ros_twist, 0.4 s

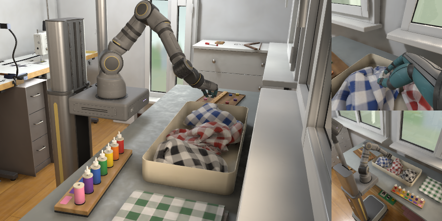R 501 59 166, -6 61 -79, 99 11 1, 5, tips 14 26 104, 13 51 105, 6 38 55. Base. Camera 733 -1362 580, -28 91 -32, 95 30 2

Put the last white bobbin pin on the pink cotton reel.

twist: {linear: {x: -0.005, y: -0.220, z: -0.001}, angular: {x: -0.02, y: -0.01, z: -0.29}}
gripper: {position: 0.000}
thumb: {thumb_x: 0.000, thumb_y: 0.000, thumb_z: 0.000}
index: {index_x: 0.000, index_y: 0.000, index_z: 0.000}
middle: {middle_x: 0.000, middle_y: 0.000, middle_z: 0.000}
cmd_vel: {linear: {x: 0.000, y: 0.000}, angular: {z: 0.000}}
